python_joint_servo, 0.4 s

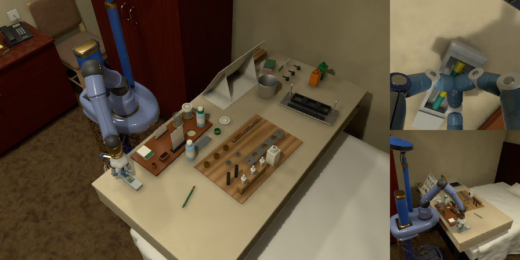R joints 60 32 19 118 -19 32 -114, 346 -282 899, 0 0 -100, 7 100 0, 0, tips 0 -8 133, 7 2 133, -4 2 133. Torso joints 579. Base. Camera 1343 -759 2332, -47 48 -74, 75 66 -5
arm.servo_j([1.054, 0.564, 0.329, 2.062, -0.327, 0.564, -1.995])
arm.gripper.move(0.000)
arm.move_thumb(0.000, -0.008, 0.133)
arm.move_index(0.007, 0.002, 0.133)
arm.move_middle(-0.004, 0.002, 0.133)
torso.move(0.579)
base.move(0.000, 0.000, 0.000)

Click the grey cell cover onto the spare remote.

arm.servo_j([0.974, 0.478, 0.316, 2.090, -0.249, 0.613, -1.795])
arm.gripper.move(0.071)
arm.move_thumb(0.000, -0.044, 0.147)
arm.move_index(0.037, 0.022, 0.146)
arm.move_middle(-0.038, 0.022, 0.146)
